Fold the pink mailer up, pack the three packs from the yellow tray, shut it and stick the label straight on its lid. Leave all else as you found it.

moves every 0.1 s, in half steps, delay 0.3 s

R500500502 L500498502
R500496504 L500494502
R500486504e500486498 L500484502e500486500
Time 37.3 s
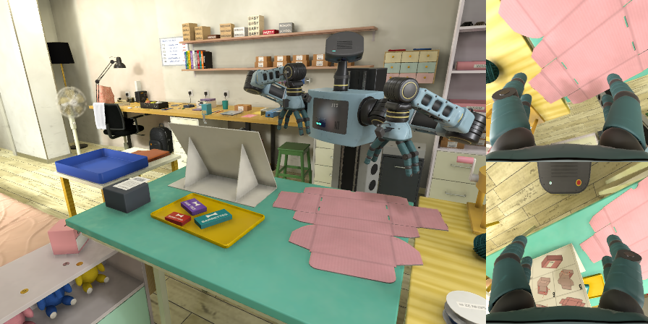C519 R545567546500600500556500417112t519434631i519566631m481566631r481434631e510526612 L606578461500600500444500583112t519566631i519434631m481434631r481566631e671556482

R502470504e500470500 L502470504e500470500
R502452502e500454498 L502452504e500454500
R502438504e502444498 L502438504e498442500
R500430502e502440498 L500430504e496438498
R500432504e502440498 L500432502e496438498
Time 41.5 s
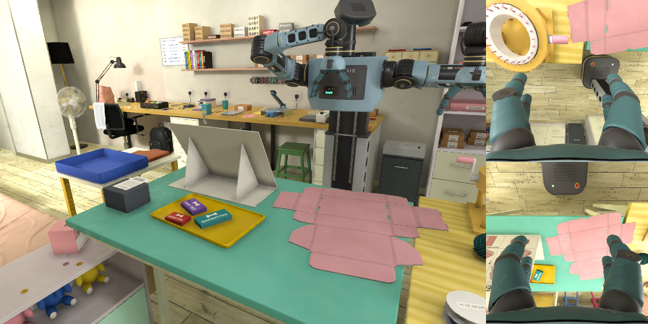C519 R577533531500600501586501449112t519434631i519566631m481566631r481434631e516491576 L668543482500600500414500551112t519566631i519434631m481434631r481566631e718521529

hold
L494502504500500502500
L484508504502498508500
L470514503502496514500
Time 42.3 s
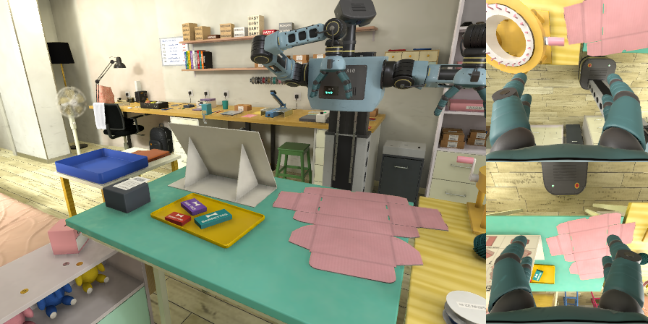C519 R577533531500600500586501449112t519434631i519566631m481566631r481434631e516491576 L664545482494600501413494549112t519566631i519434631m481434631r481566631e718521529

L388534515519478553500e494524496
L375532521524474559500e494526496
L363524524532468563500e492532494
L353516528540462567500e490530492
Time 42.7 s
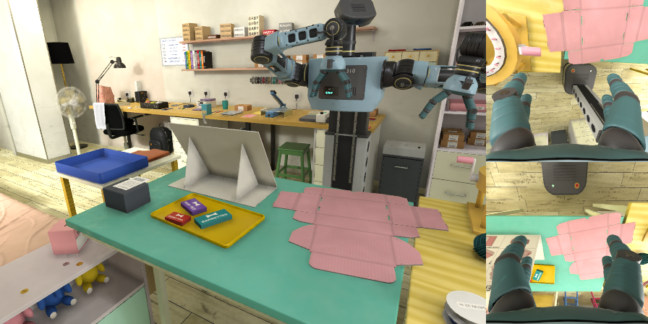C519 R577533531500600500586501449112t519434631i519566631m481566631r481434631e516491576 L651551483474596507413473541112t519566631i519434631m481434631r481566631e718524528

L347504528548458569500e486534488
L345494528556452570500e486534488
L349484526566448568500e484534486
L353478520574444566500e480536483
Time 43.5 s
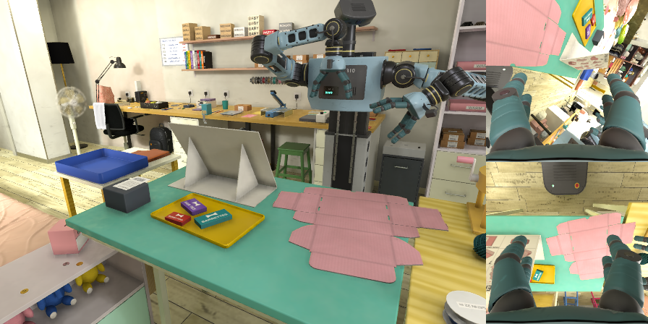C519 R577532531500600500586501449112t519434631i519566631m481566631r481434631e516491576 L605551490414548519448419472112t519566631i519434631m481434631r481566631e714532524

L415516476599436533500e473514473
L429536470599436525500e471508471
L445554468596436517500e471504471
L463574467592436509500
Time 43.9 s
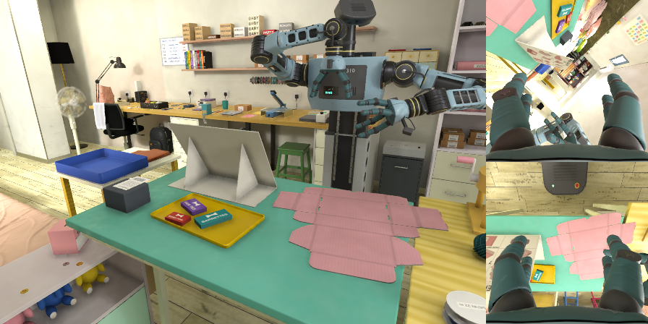C519 R577533531500600500586501449112t519434631i519566631m481566631r481434631e517491576 L588549487402519506484439423112t519566631i519434631m481434631r481566631e709536520

L481588467584436500500
L497600470578438494500
L511604474570440490500e481486475
L525606479560442488500e481482475
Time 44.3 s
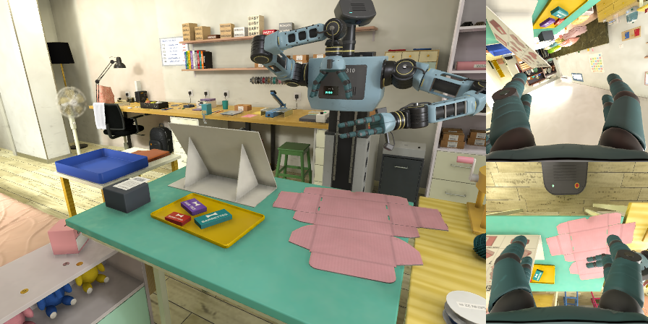C519 R577533531500600500586501449112t519434631i519566631m481566631r481434631e517491576 L580559481403515481517483403112t519566631i519434631m481434631r481566631e705537516

L534602483552446485500e483480478
L542594487542452483500e484482482
L544582491536458483500e486486486
L542570493528464485500e488488488
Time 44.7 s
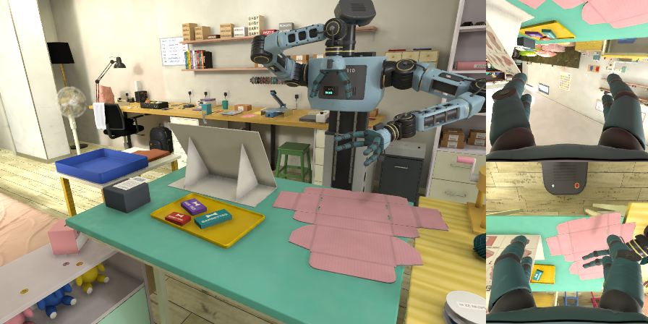C519 R577533531500600500586501449112t519434631i519566631m481566631r481434631e517491576 L582573477412528462542512410112t519566631i519434631m481434631r481566631e703535513

L538554495520470487500e490490490
L530540497514476490500e492492492
L520526501508484492500
hold
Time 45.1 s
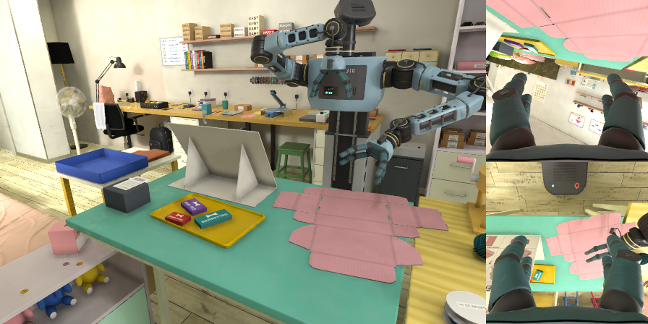C519 R577532531500600500586501449112t519434631i519566631m481566631r481434631e517491576 L590587474426544449564525427112t519566631i519434631m481434631r481566631e701533511

hold
hold
L500498502
hold
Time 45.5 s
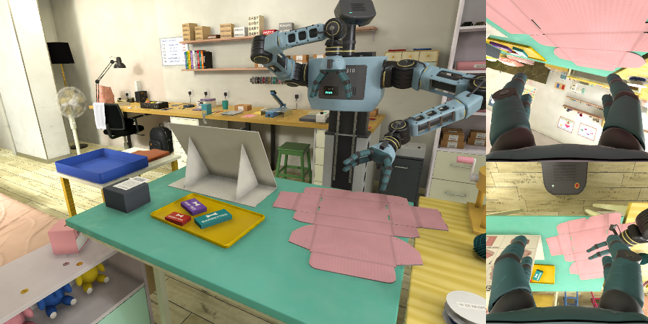C519 R577533531500600500586501449112t519434631i519566631m481566631r481434631e517491576 L593590474431548446570525433112t519566631i519434631m481434631r481566631e700532510

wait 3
L500498504
L500496506
hold
hold
L498498502
hold
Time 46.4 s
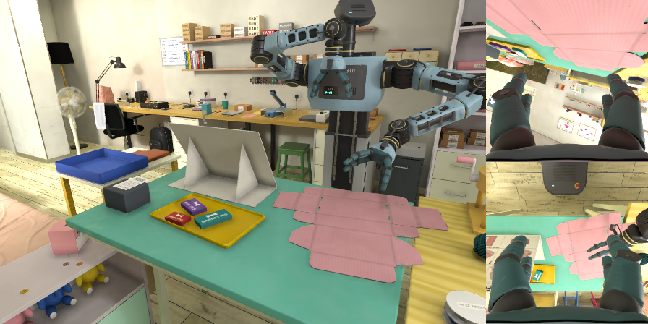C519 R577533531500600500586501449112t519434631i519566631m481566631r481434631e517491576 L593590474431548446570525433112t519566631i519434631m481434631r481566631e700532510

hold
R498504502t500501500i500499500m500499500r500501500 L500500504502500498500
R490524498492500494500t500512500i500488500m500488500r500512500 L498508508510496490500
R480550493486502490500 L498516512521494481500
R470570487478504485500t500511500i500489500m500489500r500511500 L496524516531490471500
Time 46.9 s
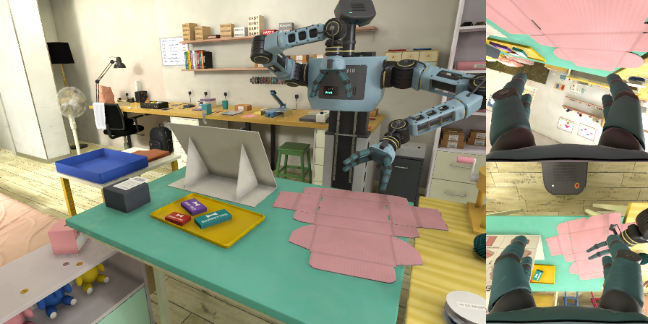C519 R577533531500600500586501449112t519434631i519566631m481566631r481434631e517491576 L593590474431548446570525433112t519566631i519434631m481434631r481566631e700532510

R466580487476504483500t500511499i500490499m500490499r500510499 L495528520535490467500
R466584485477504481500t500511500i500490500m500490500r500510500 L495530522535490465500
R468584485477502481500t500511500i500489500m500489500r500511500 L497530522537490463500
R468584485477504481500t500512500i500489500m500489500r500511500e449554547 L497530522537490463500
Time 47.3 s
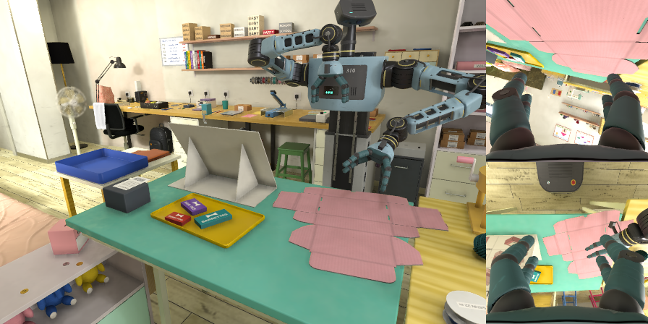C519 R575540530505600493585493449090t519447631i519554632m481554632r481446632e510497579 L593593475438560449575525438112t519566631i519434631m481434631r481566631e696530507

R466584485475504481500t500505500i500489500m500489500r500511500 L497530520537490463500e437482466
R466584485475504481500t500505500i500496500m500496500r500504500 L495532520537490463500
R466584487477504481500i500496500m500496500r500504500 L495530520535488463500
R466584487477502481500t500507499i500492499m500492499r500508499 L495530520535488465500
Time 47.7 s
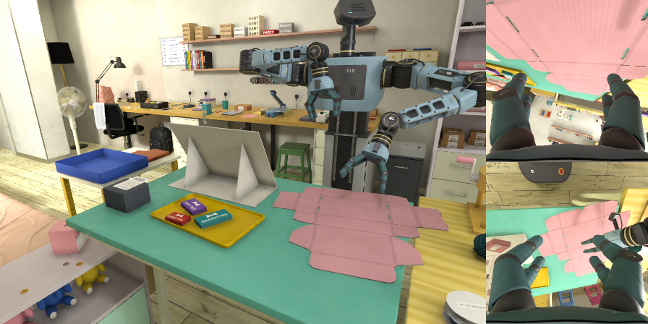C519 R570553526514597481583478449064t519461631i519541631m481541631r481459631e502505586 L592598478454579460582522447112t519566631i519434631m481434631r481566631e689528503

R466586485476504483500t500501500i500497500m500497500r500502500 L495530520537488465500
R468586485474504483500i500499500m500499500 L495530520537488465500
R468586485474504483500r500498500 L496530518537488465500
R468586485477504481500 L496532518535490465500
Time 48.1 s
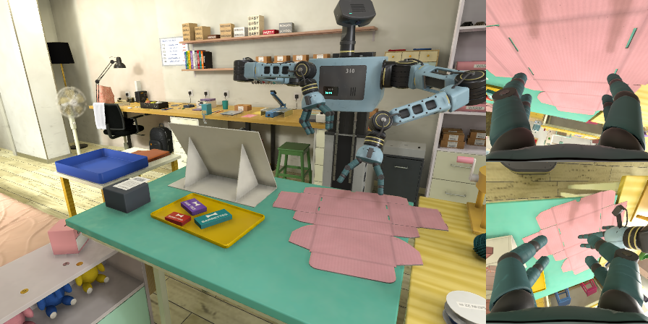C519 R565566523523592469579463451052t519466631i519534631m481534631r481466631e495515594 L592604481472592474589514456112t519566631i519434631m481434631r481566631e678527498

R468582485476504483500 L498530518533490467500
R476560491482502488500 L498522516525492475500
R486534496
L500504506506498494500
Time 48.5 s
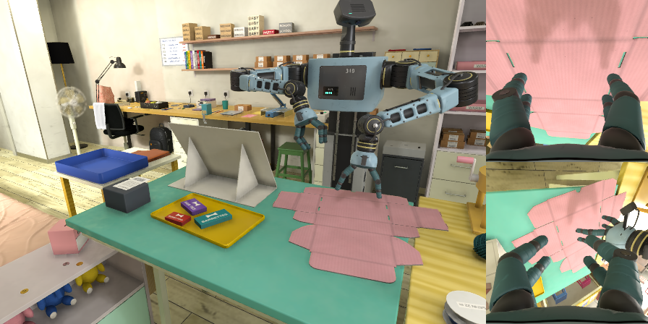C519 R560579520531585457574450455054t519465631i519535631m481535631r481465631e492525602 L592609484491599491593505463112t519566631i519434631m481434631r481566631e667529496

L502500502
hold
hold
hold
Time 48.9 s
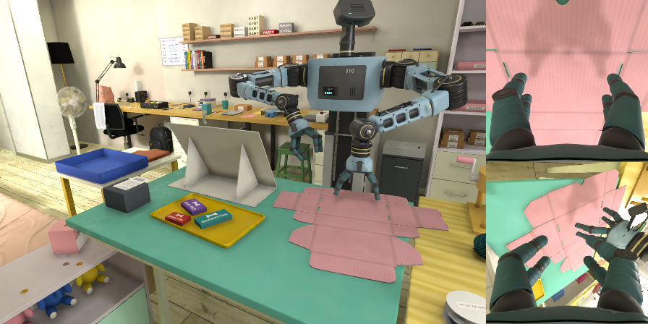C519 R558585519534580452572444458054t519465631i519535631m481535631r481464631e492527605 L592611486500600500594500466112t519566631i519434631m481434631r481566631e663530496

hold
hold
L502500500
R502498502
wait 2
R492516490496502496500e502506498 L502530502
R483534476490502492500e502516502 L502558502
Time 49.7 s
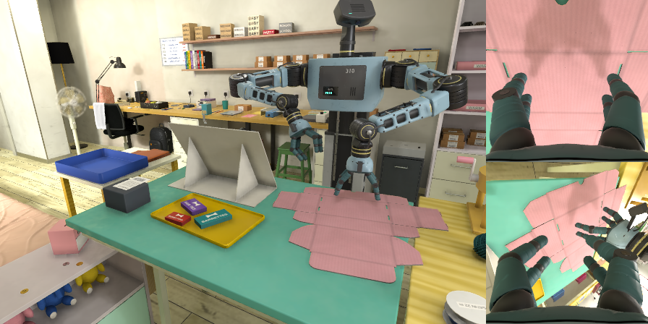C519 R558585519534580452571444458054t519465631i519535631m481535631r481464631e492527605 L592611485500600500594500466112t519566631i519434631m481434631r481566631e663530496

R473552465486502490500e504526502 L502568502
R467556461484502490500e506530500 L504558504500502500500
R467560461484502490500 L517534524500506500500
R467558461484504488500 L533516547500510500500
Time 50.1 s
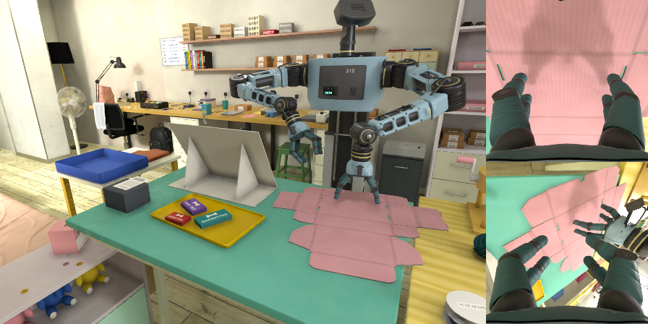C519 R556589516537578449569441459054t519465631i519535631m481535631r481464631e492529605 L592618485500600500594500466112t519566631i519434631m481434631r481566631e662533497

R469558459484504488500 L550512567500514500500
R471556459484504490500 L558510578502516500500e550494503
R477542469488502492500 L562510582502518500500e550496505
R486524482492502496500 L562510584502518500500i500502501e548492505
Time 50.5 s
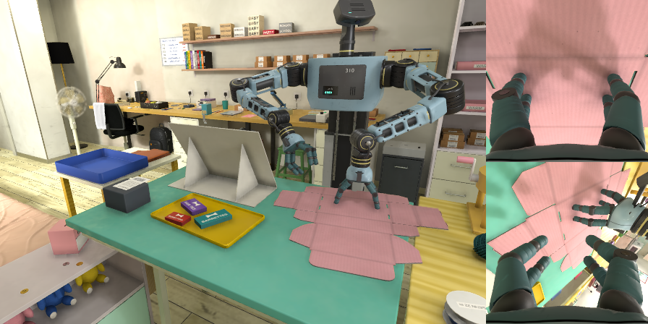C519 R551598510541571442565433464054t519465631i519535631m481535631r481464631e493534604 L595621490500600500593500463112t518567631i519433631m481433631r481567631e664534497

L562510584502518500500r500498501e546496507
L560510582502518500500t501499501m500502501e544500509
L546510561
Lt501498501i500503501
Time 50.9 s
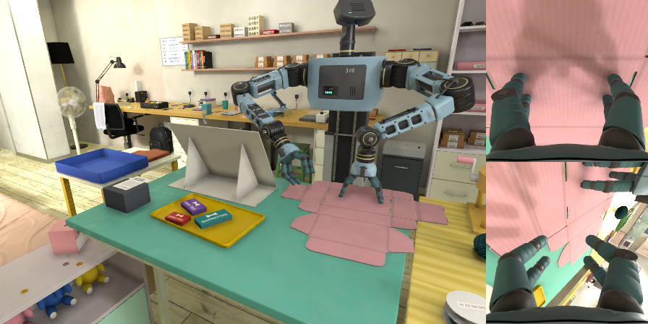C519 R548603506543566439562429467054t519465631i519535631m481535631r481464631e494537603 L603621502499600499589500454112t518567631i519433631m481433631r481567631e672532498

L516510518r500497501
hold
Lm500502501
Lt501497501
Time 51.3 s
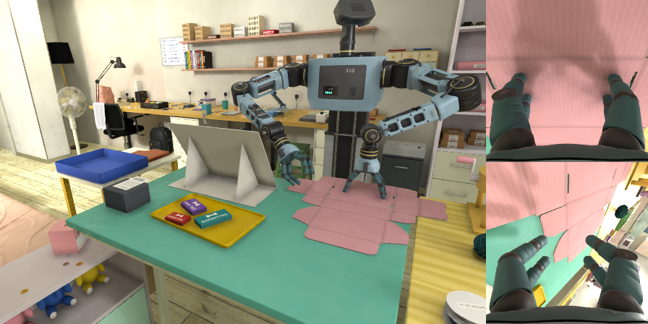C519 R548603505543566438562429467054t519465631i519535631m481535631r481464631e494537603 L608621508499600499586500449112t518567631i519433631m481433631r481567631e676532499

Lr500496502
Li500503502m500503501
R504508500 L508510510i500504502
R508528500 L512510518
R510546498500498500500 L515512522496500504500
R512556498 L515512520484500510500t501497501
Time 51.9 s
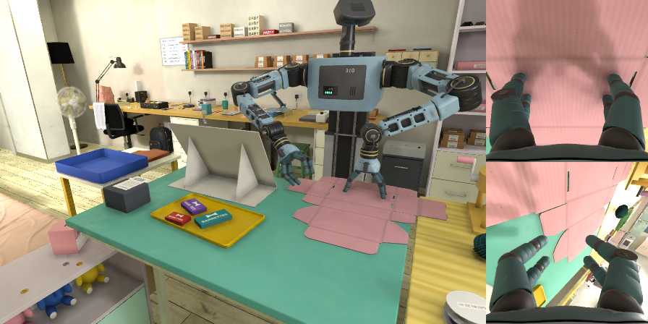C519 R548603505543566438562429467054t519465631i519535631m481535631r481464631e494537603 L609621509500600500586500449112t518567631i519433631m481433631r481567631e677532499

R510550498 L514514516472500517500m500503501r500495501
L512516514463500521500
R514516494 L510514512467500521500i500505502
R526506485 Li500506502
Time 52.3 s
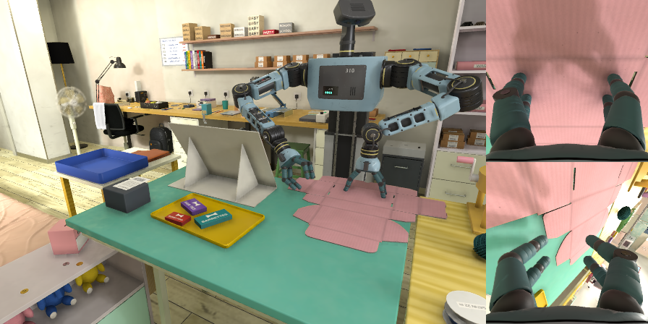C519 R549610505543566439562429467054t519465631i519535631m481535631r481464631e496541601 L610621511497600495586500449112t518566631i519433631m481433631r481567631e679532500

R541502477 Lm500505502r500496502
R551500471 L504512502496498502500t502497501
R555484469502498498500 L504512500506498496500i500506502
R555456465506494496500e515480452 L502510498518498488500
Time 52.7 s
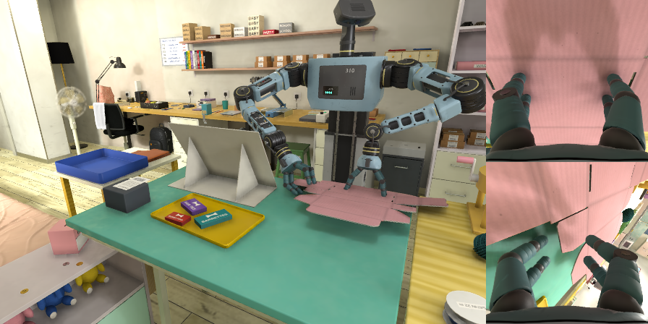C519 R552613504543566439562429467054t519465631i519535631m481535631r481464631e498543598 L610621512487597479586500448112t518566631i519433631m481433631r481566630e682534501

R559440460512486490500e520470441 L500510496530498483500r500495502
R569442450516480486500e534476427 L500508496539498477500m500505502
R580464444522476483500 L500508496535498479500i500507502
R588492438525474481500 L502508498524498487500
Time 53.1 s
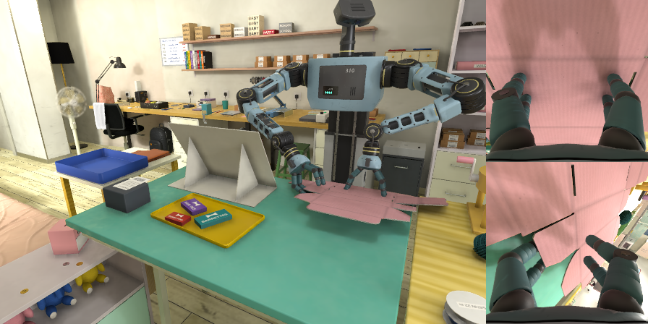C519 R560610499545567440562429467054t519464631i519535631m481535631r481464631e501542592 L610621512490598482586500448112t519566631i519433631m481433631r481567631e681533500

R586524444522476483500t500503500 L502510500t500497501m500506502
R575554454516482486500 L504510502
R557562470510488490500t500504499
R534548483 Lr500494502
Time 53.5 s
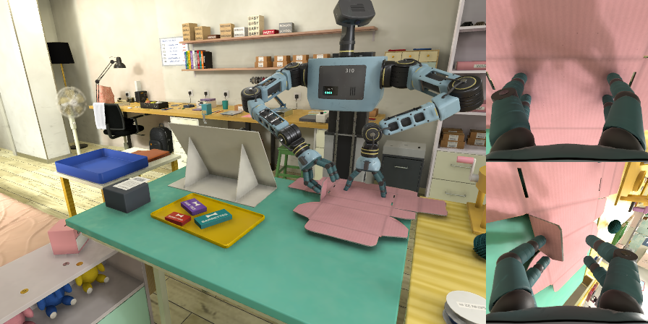C519 R571606491557569455560428466056t519462631i519535631m481535631r481464631e511545580 L610621511499600498586500449112t520566631i519434631m481433631r481567631e678532499

R514502494
R498444504t500499501 Lt499498501
R490402516t500498501e444444512 Li500506503
R479378535e423428526 Lr500494503
